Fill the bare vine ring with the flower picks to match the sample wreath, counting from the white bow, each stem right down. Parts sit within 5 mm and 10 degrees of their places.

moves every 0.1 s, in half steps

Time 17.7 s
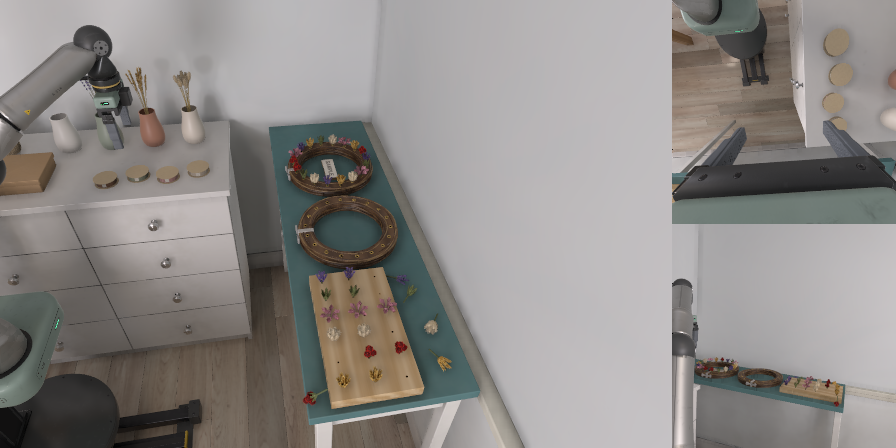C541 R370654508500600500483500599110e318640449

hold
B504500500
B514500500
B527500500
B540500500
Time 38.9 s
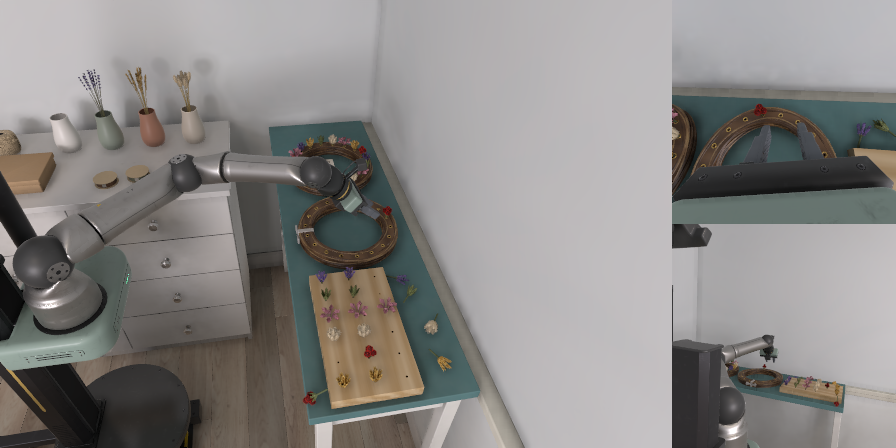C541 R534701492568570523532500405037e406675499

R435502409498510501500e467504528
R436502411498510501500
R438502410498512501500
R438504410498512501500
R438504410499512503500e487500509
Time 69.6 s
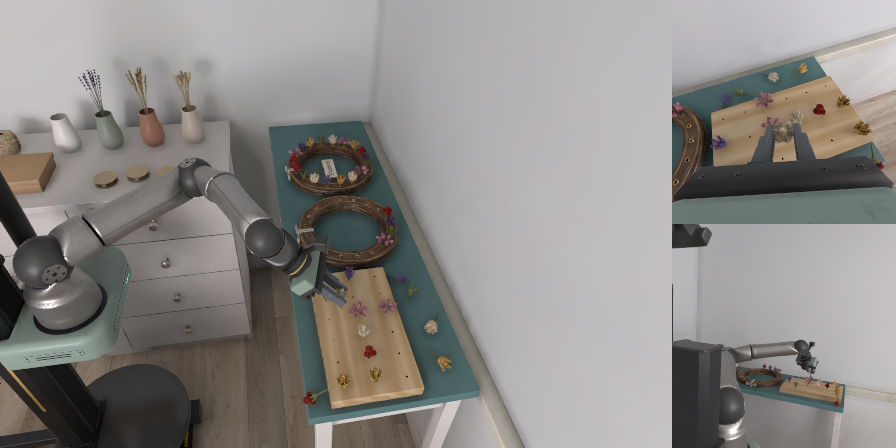C541 R513696415570571495493500400024e416671488

R538498604500484500500
R540500603500484500500
R538500604502482499500e484502517
R537500602502484499500e486510516
R537500602499484498500e490506512
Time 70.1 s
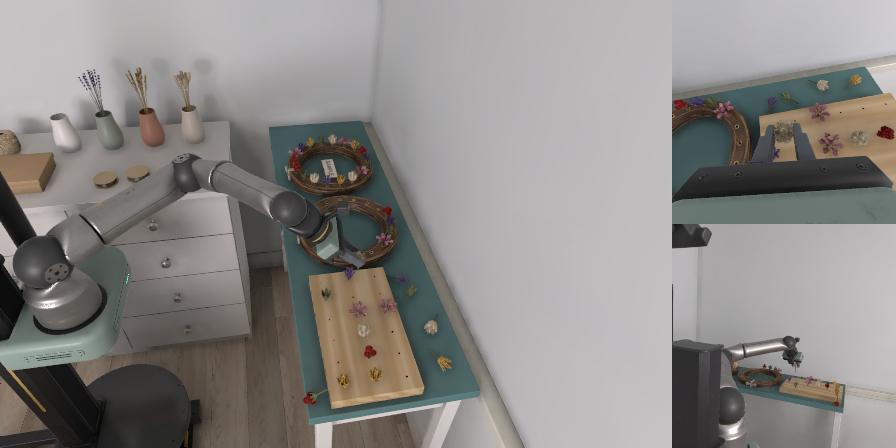C541 R524696444570571506508500400024e411672494

R538500604499482498500e493504508
R535506599500484500500e497506504
R534512591500486500500e501510502
R526520570502488499500
R516526546502492499500
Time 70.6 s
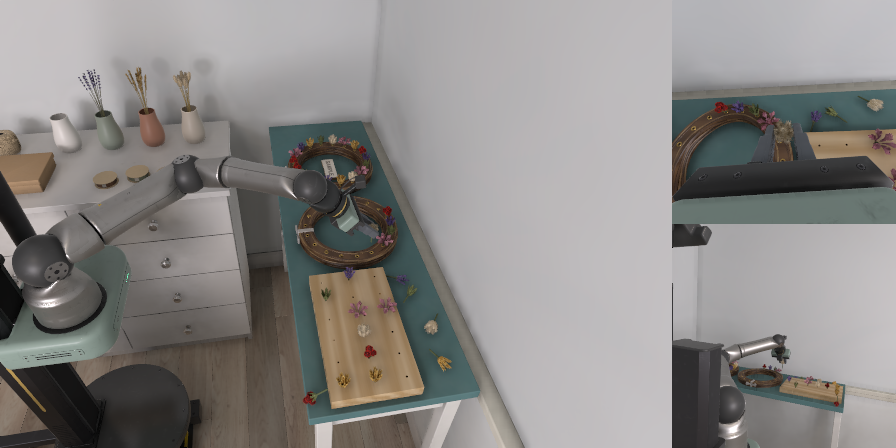C541 R533699470569571516522500403024e411674495

R508522525
R503514510500498500500
R501508502
hold
R500502500
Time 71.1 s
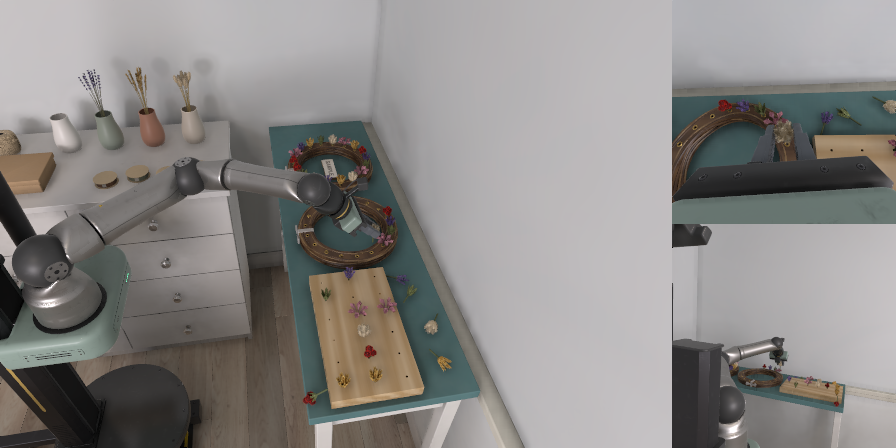C541 R534702473568571517524500403024e411676495

hold
hold
hold
R499510498
R499522498
R500530500
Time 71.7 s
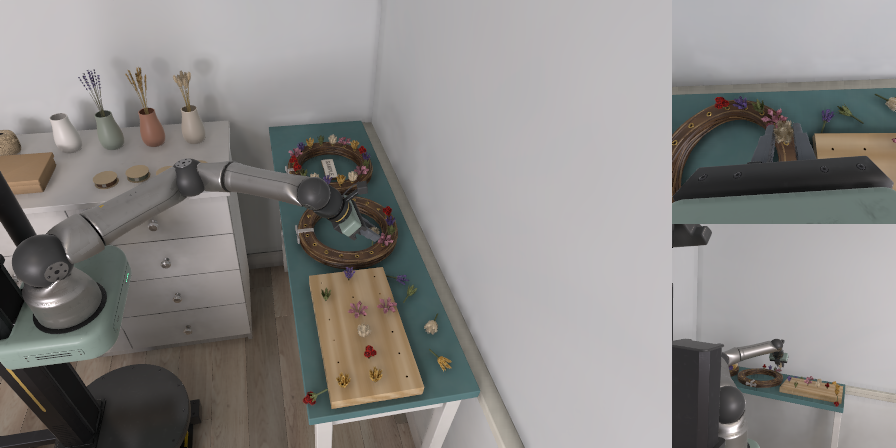C541 R534706473568571517524500403024e411677495

R500532500
R499530498
R500530500
R500530500e498524501
R500528500
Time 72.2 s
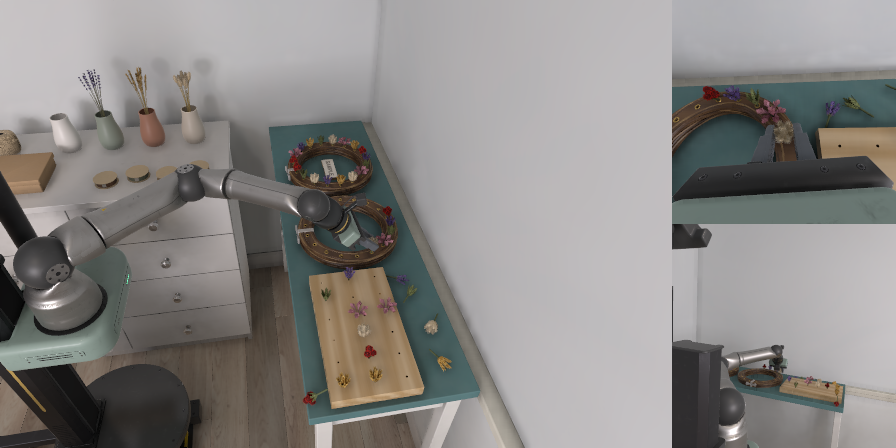C541 R534715473568571517524500403024e410682496

R500522500
R500516500
R500514500
hold
hold
hold
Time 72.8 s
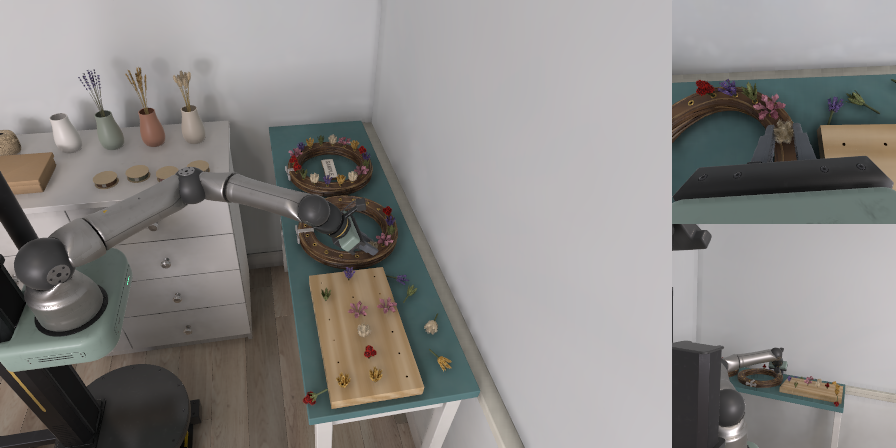C541 R534718473569571517524500403024e410684496

R500500500500500500505
hold
hold
hold
R500490500
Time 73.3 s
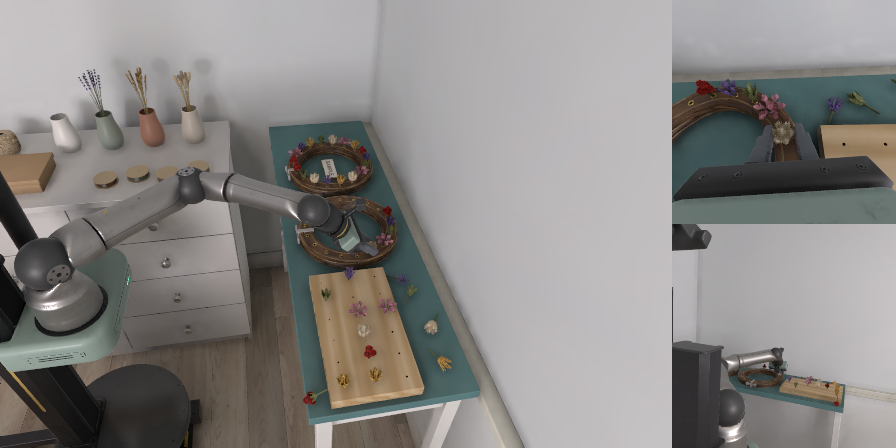C541 R534718473568571517524500403029e410684496

R500472500
R500452496
R500432487500502500500
R498434463500506500508
R496454428500512500500e513482485
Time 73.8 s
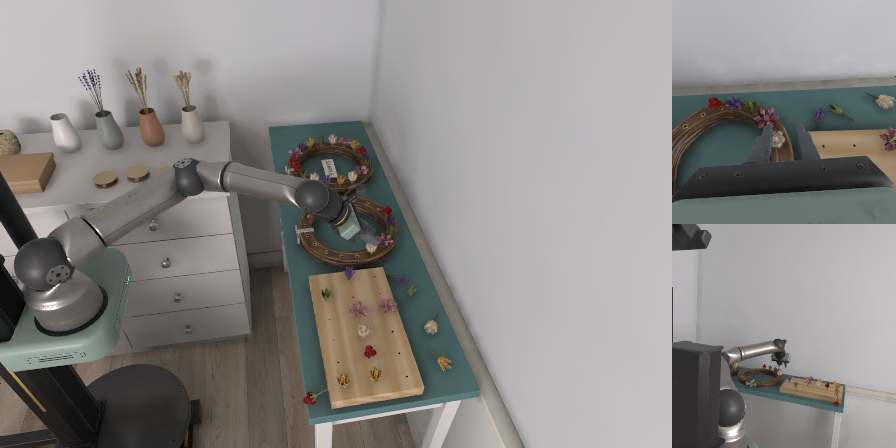C541 R534703467569571515521500402037e411676494

R497476403500514500500e519494480
R498492396500514500500e522496476
R498496396500516500500e524496472
R496500397500516500500e527494469
R495500395500516500500e525500470
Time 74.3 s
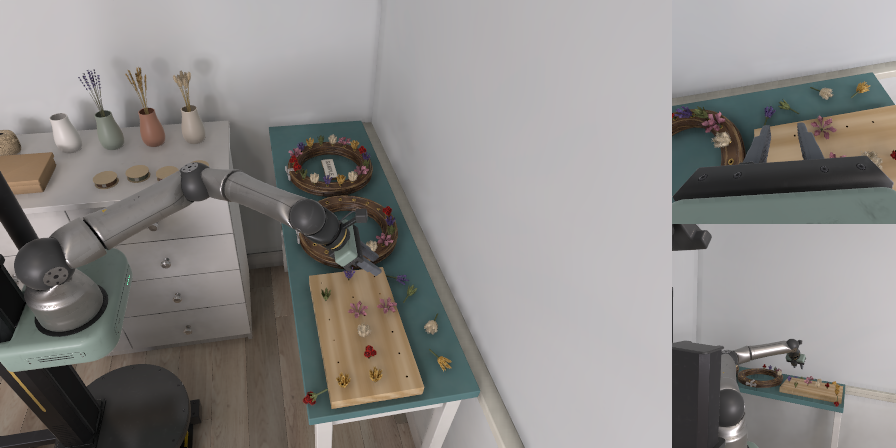C541 R533701438571571505506500400037e418675487

R495500395500516500500
R496502397500516500500
R496502397500516500500
R496500397500516500500e528502457
R495498395500516500500e530502452
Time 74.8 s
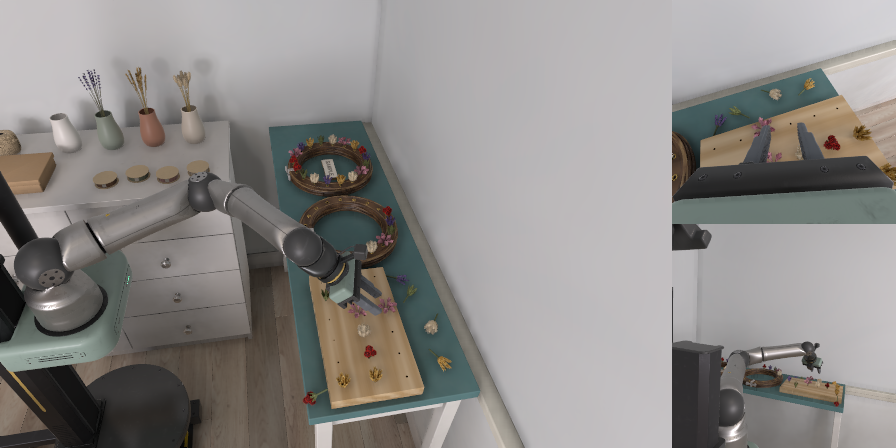C541 R532701408571571494491500400037e426674476

R495500395498516501500e529502450
R495500395500516500500e531504445
R498506401500516500500e525500447
R497512408500514500500e521504452
R497516426500512500500
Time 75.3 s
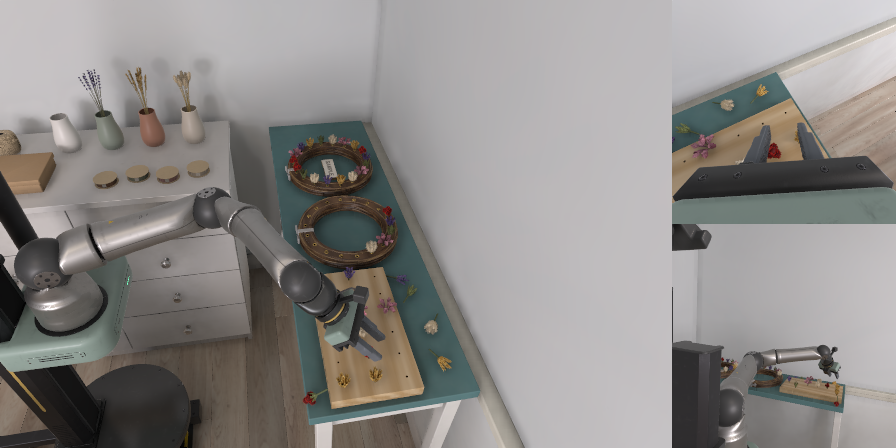C541 R530703381569571484477500403037e433674461

R497524448500508500500
R497524472
R499518489
R501508497
R500504500
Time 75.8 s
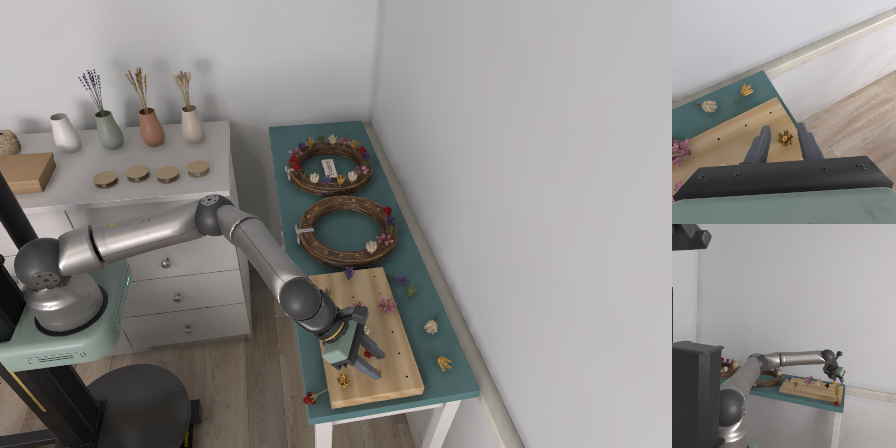C541 R530707376568571482474500403037e435676457

R500502500500502500500
hold
hold
hold
R500518500
R501536502
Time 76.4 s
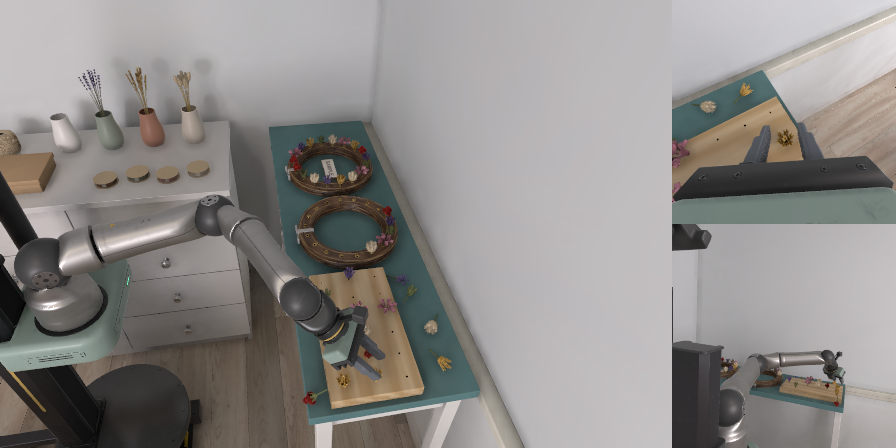C541 R530709376568571482474500404037e435677457

R501542502
R500538500e500528504
R500528500
R500516500
R500506500
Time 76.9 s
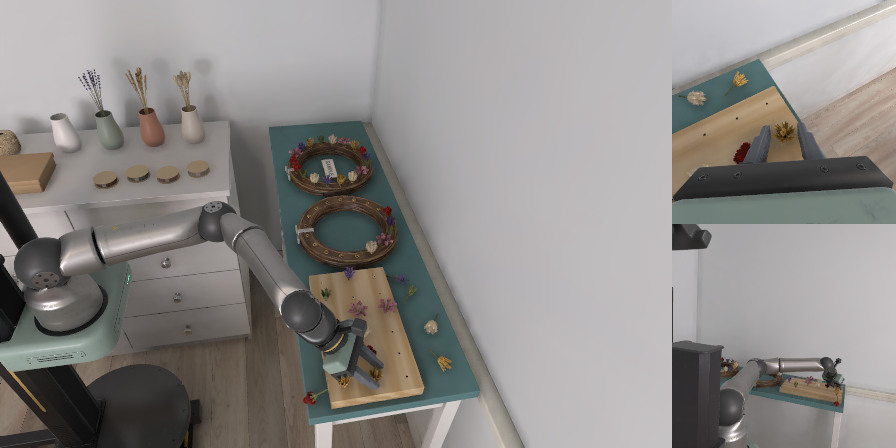C541 R530717376568571482474500404037e435683458

hold
R500500500500500500497
hold
R500500500500500500497
hold
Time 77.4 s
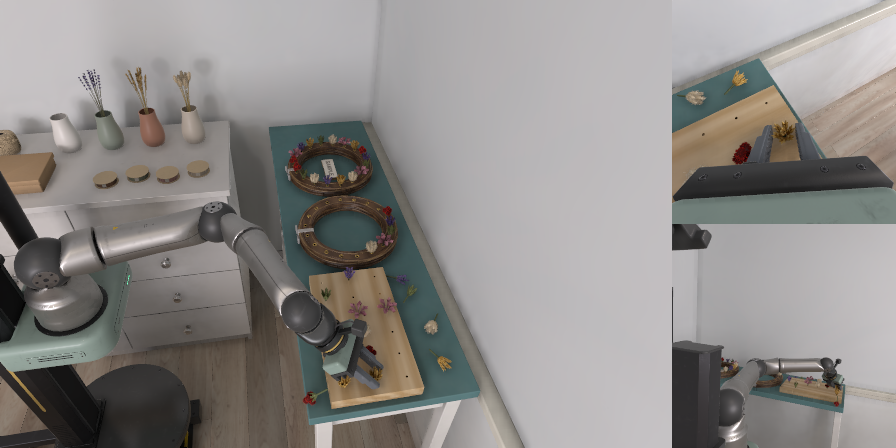C541 R530718376568571482474500404031e435683458

R500500500500500500497
hold
R500500500500500500497
hold
R500496500
R500480500
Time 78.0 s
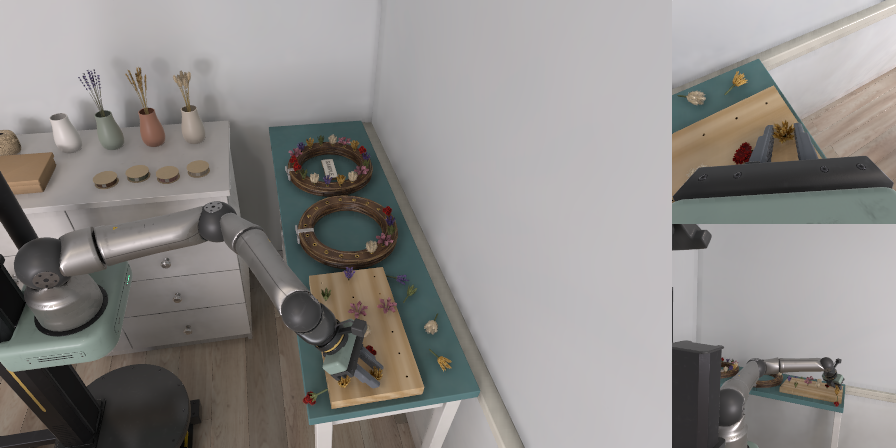C541 R530717376568571482474500404028e435683458

R500462500
R500438500
R500420504500498500500
R496424533500494500500e491468513
R497442566500490500500e481478538
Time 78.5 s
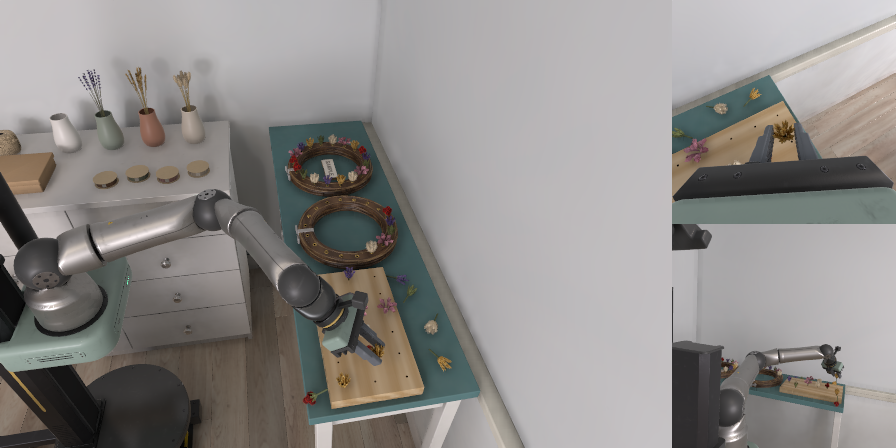C541 R530699381569571484477500403028e434674459

R496466591498486501500e474484555
R493484599500484500500e468490562
R494496606500484500500e467498563
R493500604500484500500e467498559
R493500604500484500500e467498554
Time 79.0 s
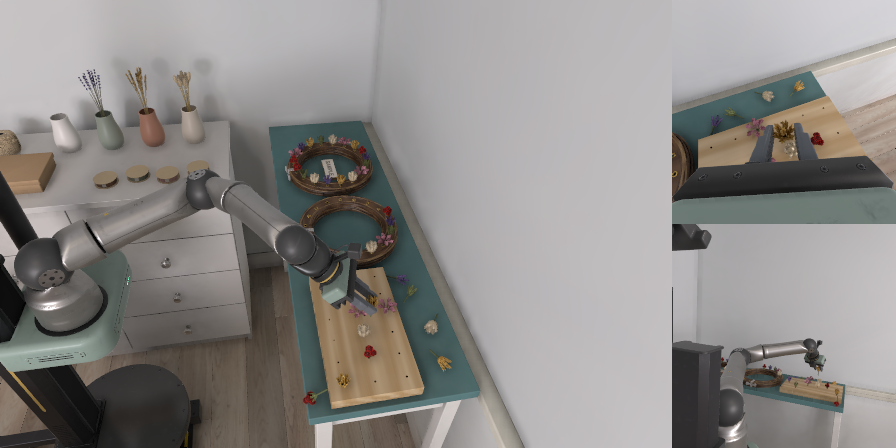C541 R528696406570571493490500401028e426671475

R494500606500484500500e466502553
R494500606500484500500e466502548
R493502604501484502500e466502544
R493502604501484502500e465502542
R494500606500484500500e464500540
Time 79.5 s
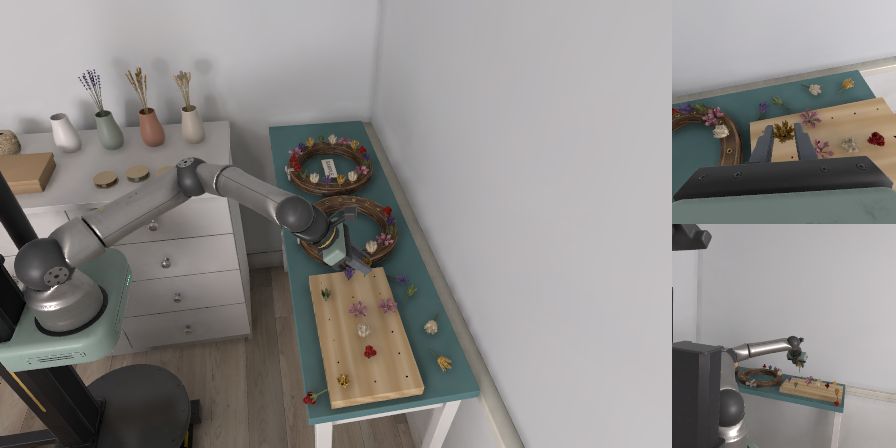C541 R526696439570571505507500400028e416672489

R493500604500484500500e463502538
R493502604500484500500e466504535
R493508599500484500500e469508531
R492514589500484500500e471512528
R496522564502488499500
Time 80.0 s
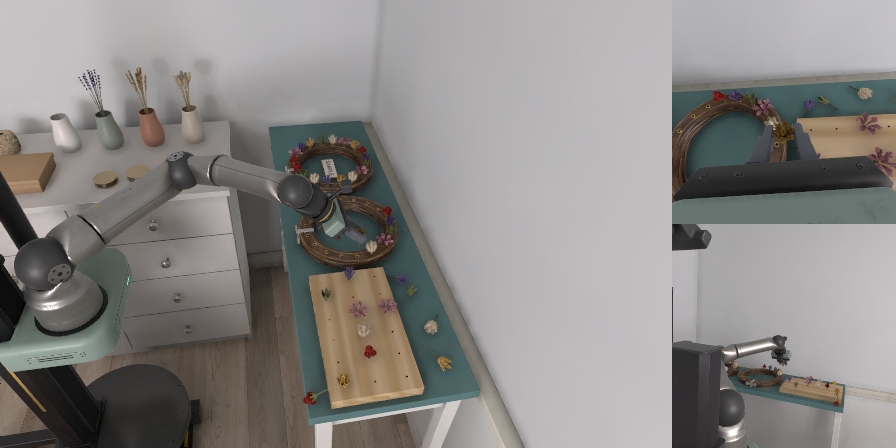C541 R524698465569571515522500402028e406674498

R498526541502494499500
R499522521
R499512507500498500500
R500506500
hold
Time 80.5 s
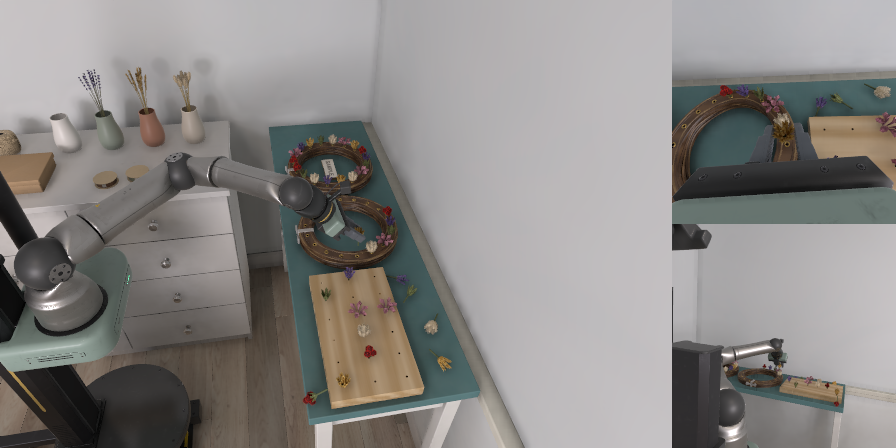C541 R524702469569570517524500403028e404676500

hold
hold
R499512498
R499524498
R500530500
R500532500
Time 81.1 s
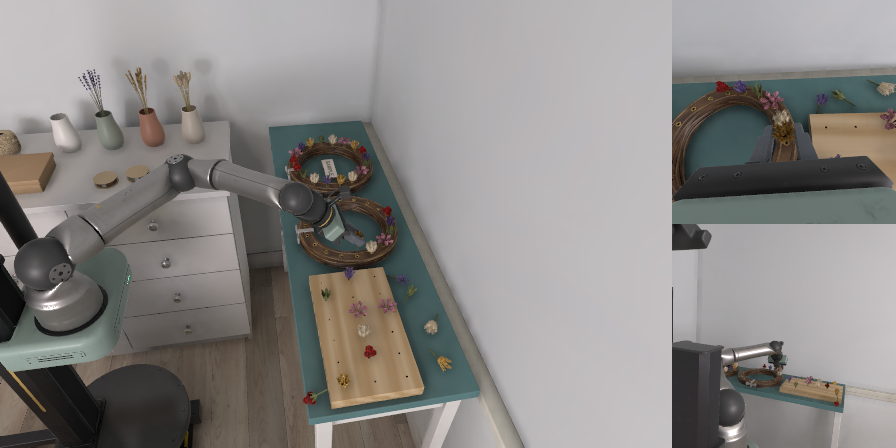C541 R524707469569570517524500403028e404678501

R499532498
R499530498
R500530500e497524504
R501528502
R500526500
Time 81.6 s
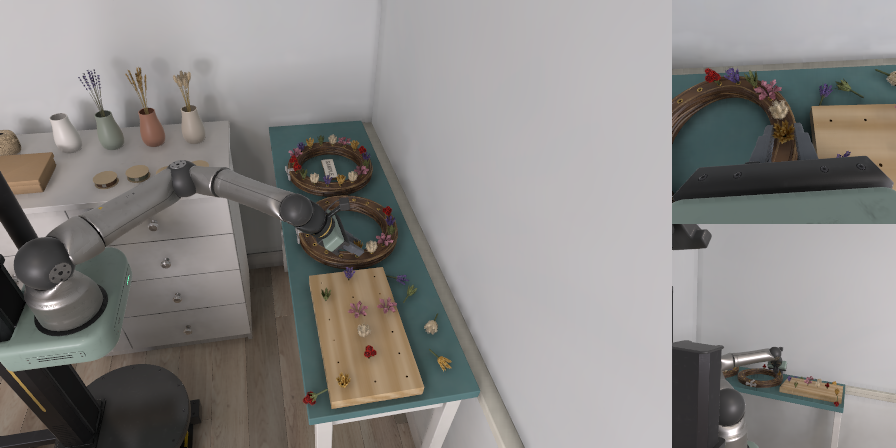C541 R524715469569571517524500403028e404683501

R500520500
R498512501
hold
R500500500
hold
R500500500500500500505
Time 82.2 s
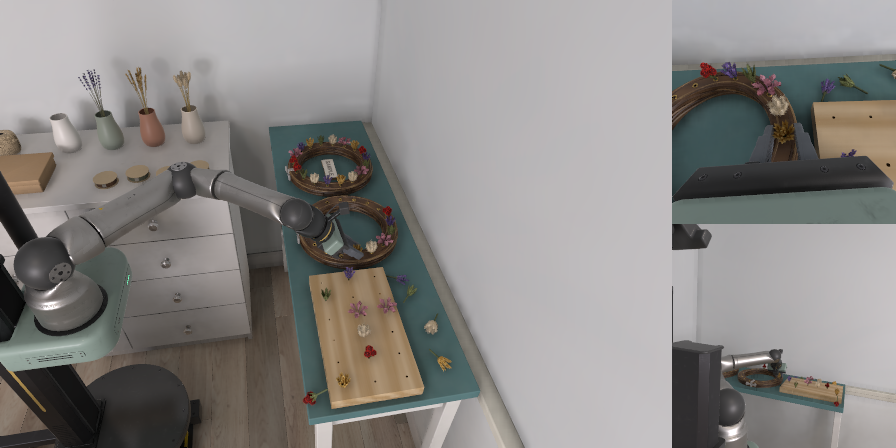C541 R524718469569570517524500403028e404684501

hold
hold
hold
R500498500
R500482500
R500462500
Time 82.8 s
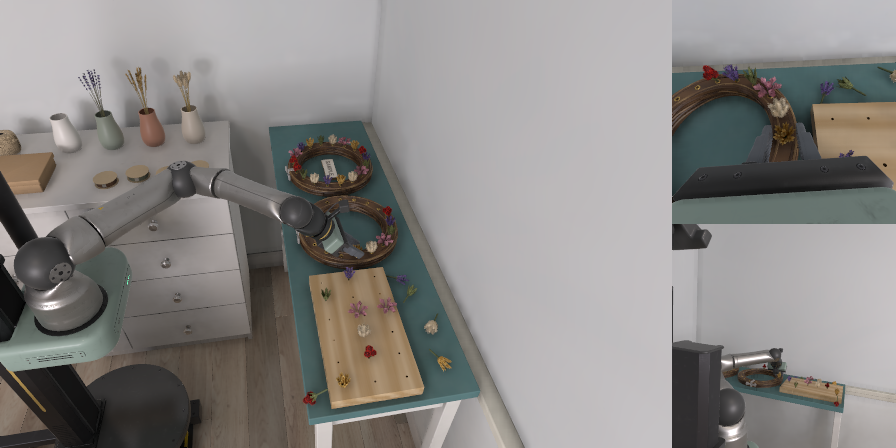C541 R524715469569570517524500403033e404683501

R500440491500502500500
R498428479500504500505e508464489
R493442445500510500500e512476488
R492466415498514501500e520482481
R490484398500516500500e526484476
